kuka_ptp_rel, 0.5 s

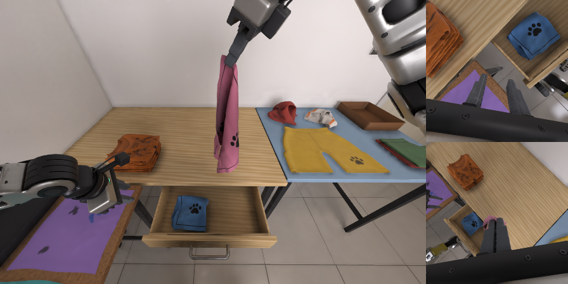R joints 97 24 -53 95 84 -102 9, 472 -41 1256, 40 35 -85, 84 -52 18, 2. L joints 69 81 -91 138 57 -63 5, 343 264 919, 34 -10 -94, -81 -53 -23, 36. Torso joints 449. Base. Head 0 42. Camera 123 0 1329, 74 0 -67, 0 -100 0

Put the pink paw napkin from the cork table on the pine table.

R: PTP_REL {A1 4.03, A2 0.54, A3 -5.66, A4 0.09, A5 -0.76, A6 1.32, A7 9.29}
R: GRIP(0.0)
L: PTP_REL {A1 -1.18, A2 4.73, A3 0.84, A4 2.61, A5 -2.90, A6 13.08, A7 4.24}
